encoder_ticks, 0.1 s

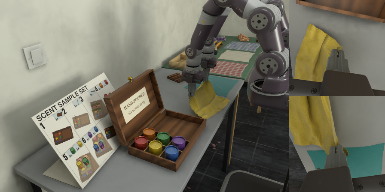R joints -17 26 18 111 3 23 -76, 395 -80 115, 0 2 -100, 100 1 0, 2. L joints -9 20 26 111 0 22 99, 393 136 116, 2 -1 -100, 100 1 2, 2. Torso joints 718. Base. Camera 10 1146 650, 49 -75 -45, -85 -52 -6
1850,2347,2256,3315,2077,2315,1187,2,1946,2277,2341,3312,2052,2294,3178,2,718,0,0,2048

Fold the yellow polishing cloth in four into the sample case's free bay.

1841,2272,2245,3368,2071,2354,1201,0,1939,2201,2327,3368,2048,2335,3189,0,718,0,0,2048
